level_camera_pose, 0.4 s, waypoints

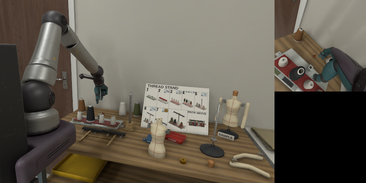R -243 355 1143, -2 100 0, 3 0 100, 64, tips 15 7 124, 24 86 125, 6 86 125, -10 40 65, -21 39 58. Base. Camera 507, 1 24 97, 100 -5 0
R439589536498600500503500600064t500500500i500500500m500500500r500500500l500500500 B500500500

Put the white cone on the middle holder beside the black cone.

R473590566500600500522500598064l501500502
